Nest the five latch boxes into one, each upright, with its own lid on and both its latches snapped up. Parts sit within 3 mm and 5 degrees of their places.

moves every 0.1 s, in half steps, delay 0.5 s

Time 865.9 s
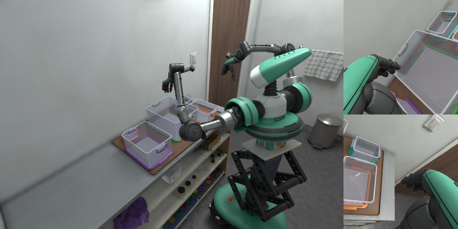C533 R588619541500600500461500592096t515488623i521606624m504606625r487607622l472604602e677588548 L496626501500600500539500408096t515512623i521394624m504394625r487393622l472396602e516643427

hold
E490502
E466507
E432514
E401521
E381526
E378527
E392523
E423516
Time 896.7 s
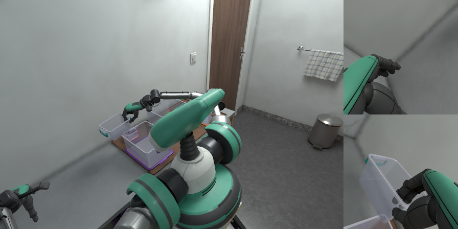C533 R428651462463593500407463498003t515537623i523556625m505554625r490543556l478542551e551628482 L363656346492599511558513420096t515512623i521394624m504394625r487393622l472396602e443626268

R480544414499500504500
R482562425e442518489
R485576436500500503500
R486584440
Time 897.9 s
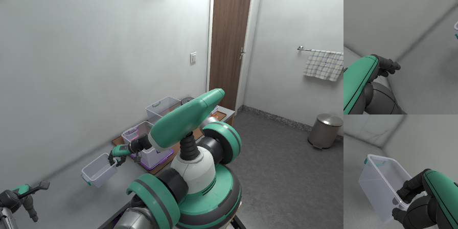C533 R416686411458591500409458498003t515537623i523555625m505554625r490543556l478542551e515640475 L363656346492599511558513420096t515512623i521394624m504394625r487393622l472396602e443626267

hold
hold
hold
hold
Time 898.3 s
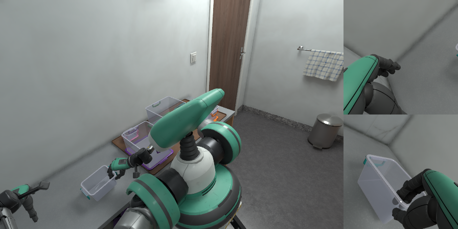C533 R414697404458591501409458498003t515537623i523555625m505554625r490543556l478542551e509648471 L363656346492599511558513420096t515512623i521394624m504394625r487393622l472396602e443626267

R501506501
R501516501
R500522500
R500522500
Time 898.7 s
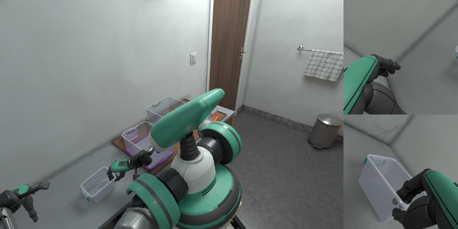C533 R414698403458591501409458498003t514537623i523555625m505554625r490543556l478542551e509649471 L363656346492599511558513420096t515512623i521394624m504394625r487393622l472396602e443626267

R501520499
R503518500e499504499
R500518500
hold
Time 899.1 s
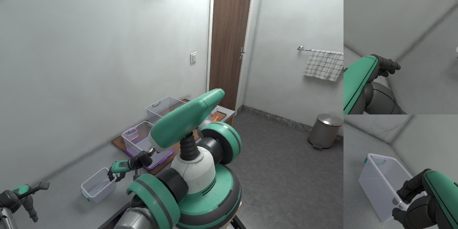C533 R414701404458591501409458498003t515537623i523555625m505553625r490543556l478542551e509651471 L363656346492599511558513420096t515512623i521394624m504394625r487393622l472396602e443626267

hold
hold
Rt501513496i499494498m500493497
Rt500504499i500498499m500497499
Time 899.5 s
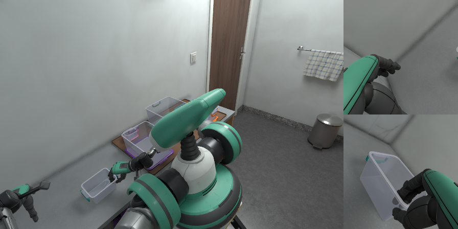C533 R415702403457590501410457498002t514537623i522555625m505554625r490543556l478542551e509651471 L363656346492599511558514420096t515512623i521394624m504394625r487393622l472396602e443626267

Rt500499500i500501500m500501500
R499516501t500498500i500501500
Rt500497500i500501500m500501500
Rt500497500i500501500m500502500
Rt500494501i500505500m500507500r500499501l500499501
Rt500488501i500513500m500516500r500499502l500500503
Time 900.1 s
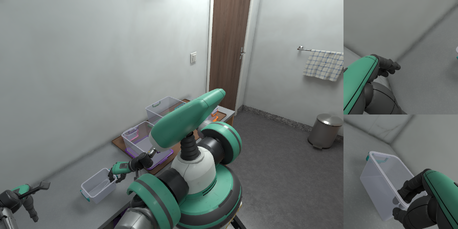C533 R415702403457590501410457498003t514538623i522557625m506554625r490543556l478542551e509652471 L363656346492599511558514420096t515512623i521394624m504394625r487393622l472396602e443626268

Rt501489501i501512500m500514500r500498506l500499504
Ri501508500r500499504l501498506
Ri501502500m501502500r500498506
Rr500499505l500499502
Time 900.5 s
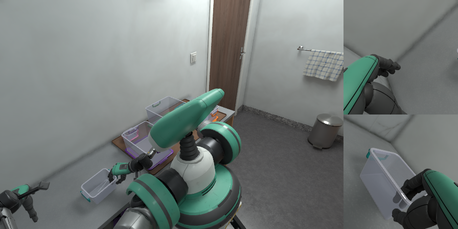C533 R414704404458591501409458498009t514534623i523559625m506557625r490543556l478542551e508652471 L363656346492599511558513420096t515512623i521394624m504394625r487393622l472396602e443626267

R500498500l500500502
R500492500
R500484500r500500501
R500472500
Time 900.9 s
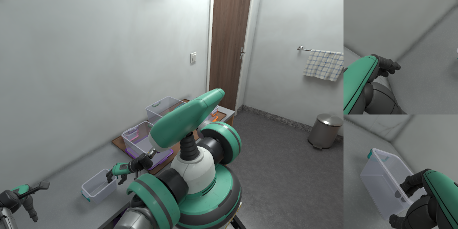C533 R414704403458591501409458498033t515523624i523571625m506571625r490541561l478540556e508652471 L363656346492599511558514420096t515512623i521394624m504394625r487393622l472396602e443626267

R500462500
R501446501l501499501e503462503
R500432500e503452503
R501422499e504450501
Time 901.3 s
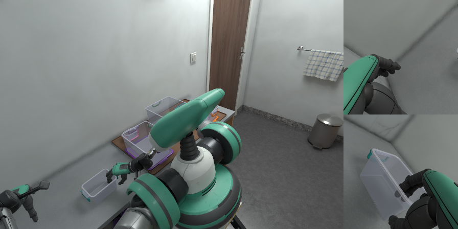C533 R414703403458591501409458498034t515522624i524571625m507571625r490540565l478540559e508651471 L363656346492599511558513420096t515512623i521394624m504394625r487393622l472396602e443626267

R501420499e506454503
R500424500e507454501
R500436500e506464500
R500450500e504472499
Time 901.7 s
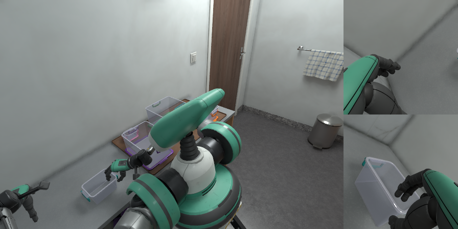C533 R414693404458591501409458498034t515522624i524571625m507571625r490540566l479539559e509644471 L363656346492599511558514420096t515512623i521394624m504394625r487393622l472396602e443625267

R501470499e503480497
R500484500e503490500
hold
hold
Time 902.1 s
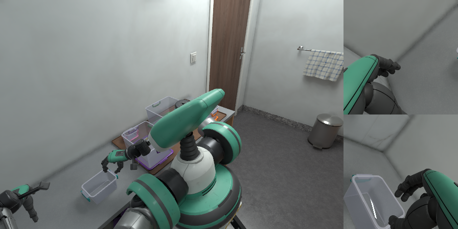C533 R414677404458591501409458498034t515522624i524571625m507571625r490540566l479539560e510635471 L363656346492599511558513420096t515512623i521394624m504394625r487393622l472396602e443626267

hold
B500499500
R501500499 B501491500
B504478500
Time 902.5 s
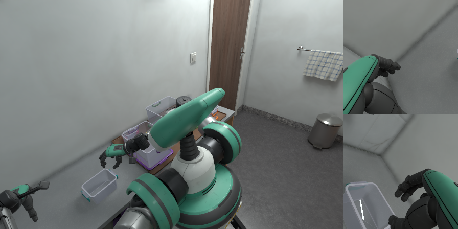C533 R414672403458591501409458498034t515522624i524571625m507571625r490540566l479539560e511633471 L363656346492599511558514420096t515512623i521394624m504394625r487393622l472396602e443626268

B507462500
B508451500
B509444500
B509445500
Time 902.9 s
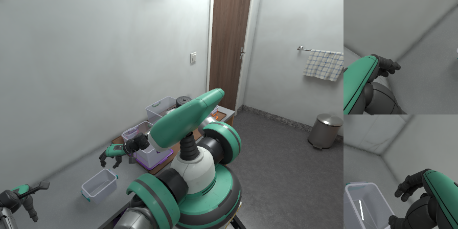C533 R414672404458591501409458498034t515522624i524571625m507571625r490540566l479539560e511633472 L363656346492599511558514420096t515512623i521394624m504394625r487393622l472396602e444626268

B508451500
B506462500
B504476500
hold
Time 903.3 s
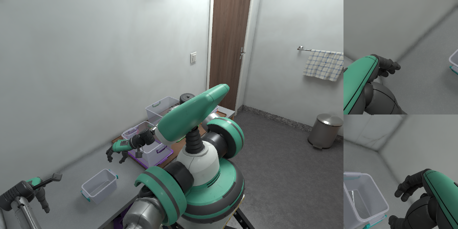C533 R424672418458591502409458498034t515522624i524571625m507571625r490540566l479539560e522633488 L373656360492599511558513420096t515512623i521394624m504394625r487393622l472396602e455626284

hold
L494504491
hold
hold
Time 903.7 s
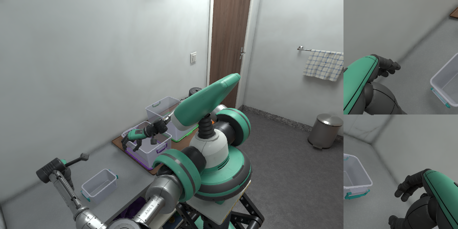C533 R436672434458591501409458498034t515522624i524571625m507571625r490540566l479539560e532633502 L385656377492599511558513420096t515512623i521394624m504394625r487393622l472396602e465626298

hold
hold
hold
hold
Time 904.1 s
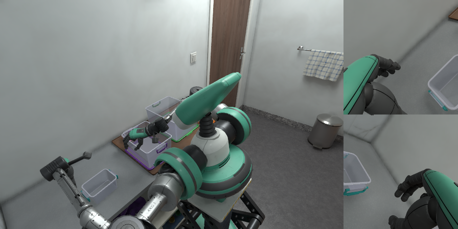C533 R436672433458591502409458498034t515522624i524571625m507571625r490540566l479539560e532633502 L384657376492599511558514420096t515512623i521394624m504394625r487393622l472396602e465626298

hold
hold
Lm500503500
Li498500500m500520498r500513502l500503502
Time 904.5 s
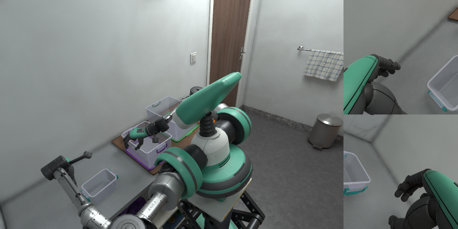C533 R436672435458591501409458498034t515522624i524571625m507571625r490540566l479539560e532633502 L385656377492599511558513420096t515512623i521394624m504394625r487393622l472396602e465626298

Li496500500m500547483r501546492l502524507
Li495500500m502556459r502562468l506556494
Li496500500m502541454r502551450l507562465
Lm502517466r501522455l504540454
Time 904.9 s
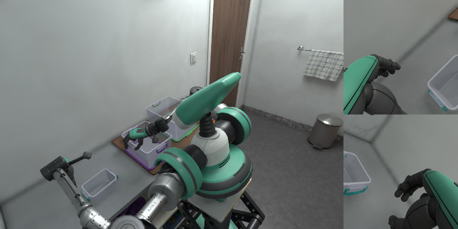C533 R436672434458591501409458498034t515522624i524571625m507571625r490540566l479539560e532633502 L385656377492599511558513420096t515512623i521394624m504394625r487393622l472396602e465626298

Lr501505476l502511463
Lm500501495r501501493l501500487
Lt500499500i500505501r501500495l501499494
R503496503 L503500509t500494501i500509501
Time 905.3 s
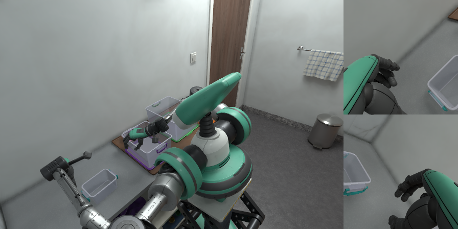C533 R436672434458591501409458498034t515522624i524571625m507571625r490540566l479539560e532633502 L385656377492599511558513420076t515512623i517395624m505448598r488448604l476437606e465626298

R508494509500502500500 L505502520t500493502i500508502
R514488517499504499500 L509504541499498499500t500491503i500511502m500500499r500500498
R520482523500506497500 L512506561t500495500i500501500m501500500r499500500
R527474533499506496500 L518508581499498499500t500494501i500506501m500500499
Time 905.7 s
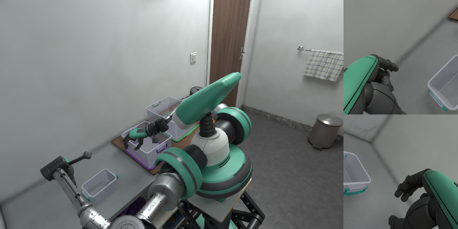C533 R436672434458591501409458498034t515522624i524571625m507571625r490540566l479539560e532633502 L385656377492599511558514420072t515512623i515395624m506457575r490460570l479462562e465626298

R534470540499508496500 L522510596499496499500t500488501i500511500m500500497r500500497l500500498
R539466546499510496500e548478517 L524512605497496497500t500503499i500498499m500500499r500500499l500500499
R542462549497510494500e558472519 L524514608497498497500t500502499i500497499m500500501r500500501l500500501
R543462550497510494500 L522514605499498499500t500506498i500490499r500500502
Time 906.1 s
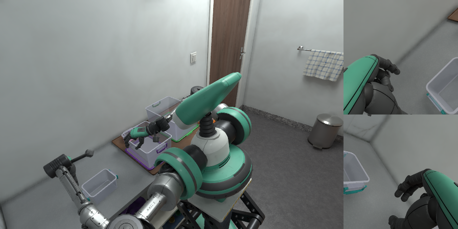C533 R438670437458591502409458500034t515522624i524571625m507571625r490540566l479539560e535631504 L386657383493599510559513420058t515505625i515407626m506457574r490460566l479461559e461625300

R543464550497512494500 L520514601499496499500e406630595
R545470551499512493500 L520512601499494499500e420622615
R546472553499512493500 L523510606499496499500
R549480556497512494500 L526512609496496499500
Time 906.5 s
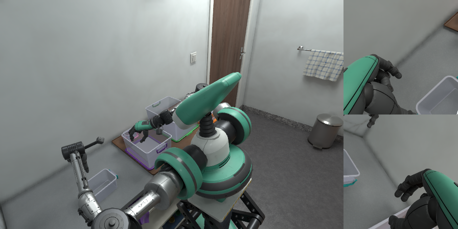C533 R446664446461592504408461506034t515522624i524571625m507571625r490540566l479539560e546627508 L391659403494599508561510421050t515499626i515411626m506457572r490460564l479461558e446633309

R549484559497512494500 L526512609
R549490559497512494500 L526512606497498500500
R550496557499512493500e568504504 L524512605499496499500
R550498557499514493500 L524512605499496499500
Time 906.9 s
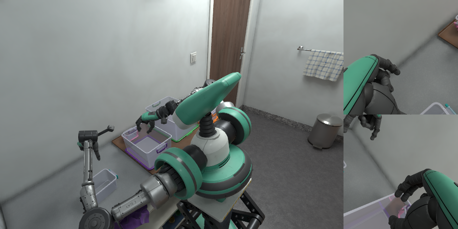C533 R455657456465594505407465515033t515522624i524571625m507571625r490540566l479539560e558625511 L395662424495600507564509423057t515502624i515404625m506457574r490460566l479461560e429657332

R550498560499514493500 L523512606499496499500
R550502560497514491500 L522514605499496499500
R550500560496514493500 L522514605499496499500
R550500560497512494500 L522514605497496500500
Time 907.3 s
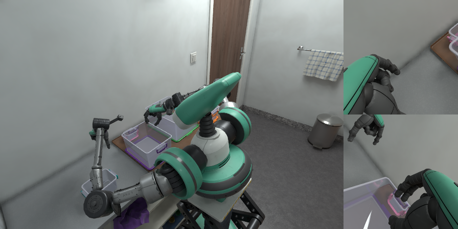C533 R465654469470595506408469524033t515522624i524571625m507571625r490540566l479539560e573627513 L400664447496600505566506425057t515502624i515404625m506457574r490460566l479461560e423663357

R552502559499512493500 L523512603
R552502559499512493500 L523512603500496500500
R552502559497514494500 L522514605500496497500
R550504560497514494500 L519520596499496499500e539472580
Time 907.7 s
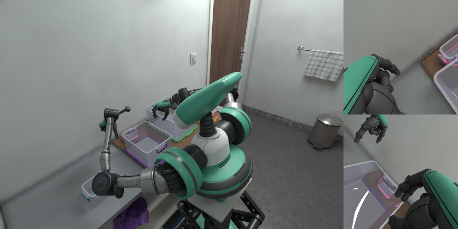C533 R476654482475597507409474534033t515522624i524571625m507571625r490540566l479539560e586630512 L405667469498600503568503427057t515502624i515404625m506457574r490460566l479461560e425662379

R550506560499514493500e548512481 L516530585e536474563
R547506557499512493500 L512548564501498499500e532492544
R543502553499512493500 L507564544501498499500e525512526
R538504544497510494500 L503580523e514530509
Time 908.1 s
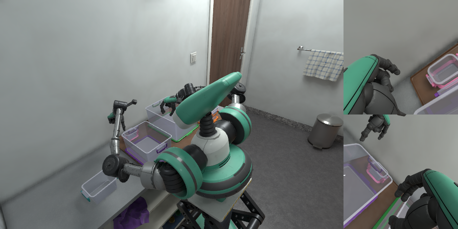C533 R487654495480598508412478542033t515522624i524571625m507571625r490540566l479539560e599634509 L410669492499600501570501429057t515502624i515404625m506457574r490460566l479461560e432658399

R532504536499508496500 L499582507
R524500527500506497500 L497562500
R515502519500504497500 L500544497
R508500509 L501524499
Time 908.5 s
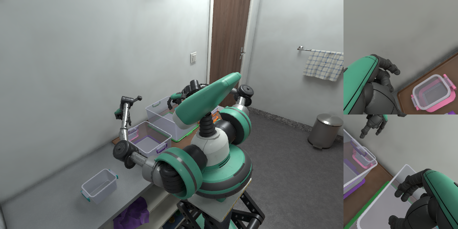C533 R498655507485599508416483551033t515522624i524571625m507571625r490540566l479539560e608637505 L413677508500600499572499430057t515502624i515404625m506457574r490460566l479461560e439655410

R504500504
hold
L499498499
hold
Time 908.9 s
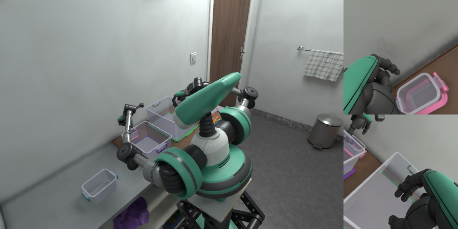C533 R504656515488599508418486556033t515522624i524571625m507571625r490540566l479539560e612639503 L413692510500600499572500430057t515502624i515404625m506457574r490460566l479461560e440662410

hold
L500500500
L500504503
L500510506
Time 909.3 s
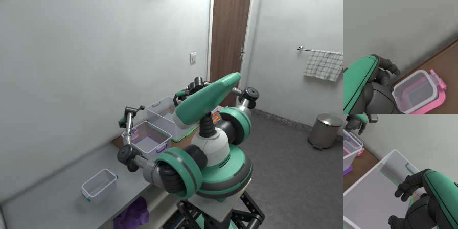C533 R505656516489599508418486556033t515522624i524571625m507571625r490540566l479539560e612639503 L413694510500600500572500430057t515502624i515404625m506457574r490460566l479461560e440662409

L501518507
L501526507
L501530504503498500500
L500530503
L500524500500500500500
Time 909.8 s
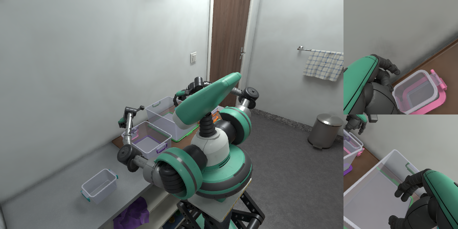C533 R505656516489599508418486556033t515522624i524571625m507571625r490540566l479539560e612639503 L413695510500600500572500430057t515502624i515404625m506457574r490460566l479461560e441662410

L500514500
L500506500
hold
hold
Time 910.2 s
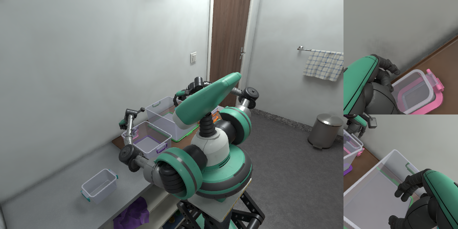C533 R505656516489599508418486556033t515522624i524571625m507571625r490540566l479539560e612639503 L413700512500600501572500431057t515502624i515404625m506457574r490460566l479461560e442665410

Lt500496500i500503500
Lt500490500i500508500
Lt500487500i500512500
Lt500487500i500512500
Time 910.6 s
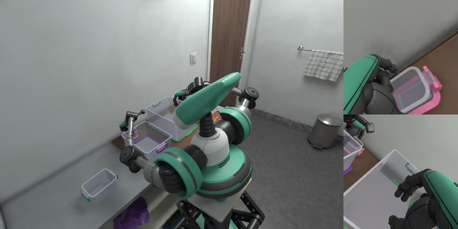C533 R505656516489599508418486556033t515522624i524571625m507571625r490540566l479539560e612639503 L413703512500600500572500431057t515502624i515404625m506457574r490460566l479461560e442666410

Lt500494500i500506500
Lt500495500i500504500r500500499l500500499
Lt500491500i500508500m500500497r500500497l501500497
Lt500487499i500512499
Lm500500497r500500497
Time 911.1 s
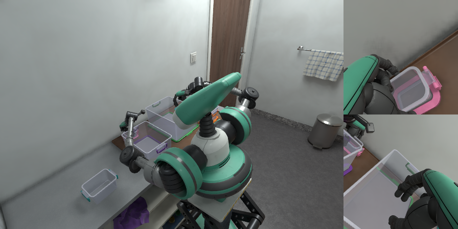C533 R505656516489599508418486556033t515522624i524571625m507571625r490540566l479539560e612639503 L413703512500600500572500431039t515490624i515416626m506457574r490460566l479461560e442666410

L497500497500504500500t501486499i501513499m500500497r500500497l501500497
L493500496500508500500m500500497
L490498493500516500500m500500497r500500497
L485498490500522500500m500500497r500500497l500500498
L479498487501528501500
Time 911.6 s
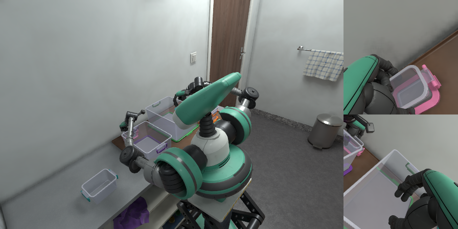C533 R505656516489599508418486556033t515522624i524571625m507571625r490540566l479539560e612639503 L413703512500600500572500431034t515486624i515419625m506457571r490460563l479461557e442666410

L476498487503532500500m500500497r500499497l500499498
L476498487501532499500
L477498488500528500500
L483492491500522500500t501487498m500499498r500499499l500499499
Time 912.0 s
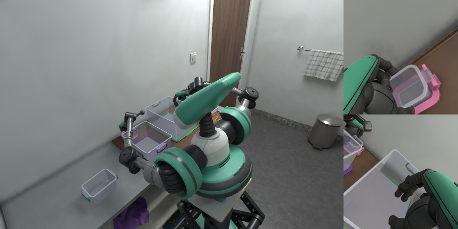C533 R505656516489599508418486556033t515522624i524571625m507571625r490540566l479539560e612639503 L412703511500600500566500425033t515486624i515419625m506457568r490460560l479461555e440666408

L489486494500516500500
L496478496500508500500
L497470497m500499499r499499499l500499499
L500466500e494480500
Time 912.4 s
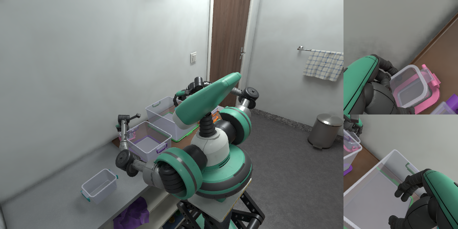C533 R505656516489599508418486556033t515522624i524571625m507571625r490540566l479539560e612639503 L407703508500600500547500412033t515486624i515419625m506457565r490459558l479460552e438666405

L500466500
L500472500
L501482499
hold
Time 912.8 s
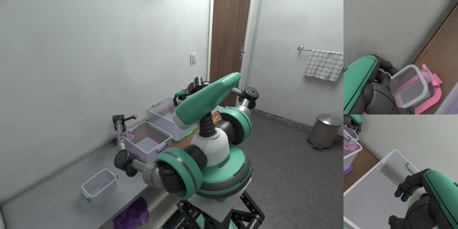C533 R505656516489599508418486556033t515522624i524571625m507571625r490540566l479539560e612639503 L405700507500600500539500408033t515485624i515419625m506456563r490459557l479459552e437664404

hold
hold
L499488496
L497472491
